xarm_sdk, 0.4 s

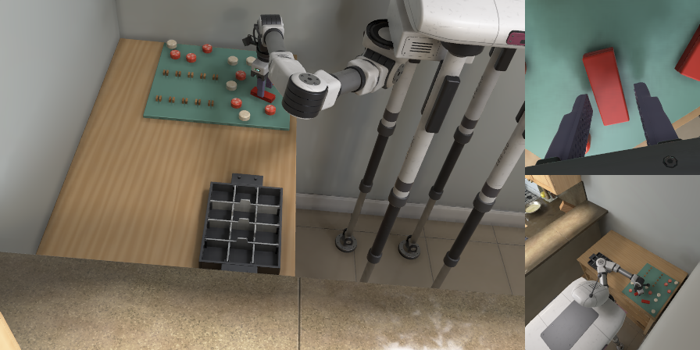R 554 -87 45, -2 -1 -100, -48 -88 2, 41. Base. Camera 602 1287 1140, -4 -68 -74, -100 -3 8
arm.set_servo_cartesian([554.2, -87.2, 44.6, 179.1, 0.6, -28.5])
arm.set_gripper_position(318)
base.move(0.0, 0.0, 0.0)

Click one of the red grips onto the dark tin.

arm.set_servo_cartesian([557.7, -86.0, 35.6, 179.1, 0.6, -28.5])
